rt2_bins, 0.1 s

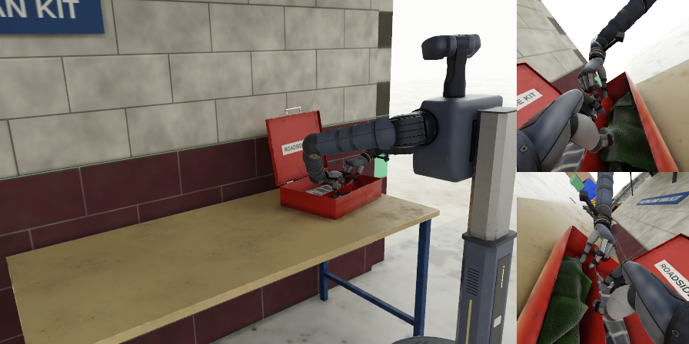R 630 -100 111, 18 36 -92, 7 92 38, 11, tips 15 29 124, 15 65 125, 6 44 73, -10 41 65, -22 40 59. L 591 0 95, 14 -51 -85, -31 79 -53, 24, tips 15 -20 125, 15 -74 126, 6 -44 75, -10 -40 66, -22 -39 60. Base. Camera -775 1375 697, 80 -54 -25, -56 -82 -4

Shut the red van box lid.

0 128 118 132 128 131 125 222 128 128 128 128 128 128 128 128 128 128 128 128 129 127 129 128 128 128 128 128 128 190 128 128 128 128 128 128 128 128 128 128 128 128 128 128 128 128 128 128
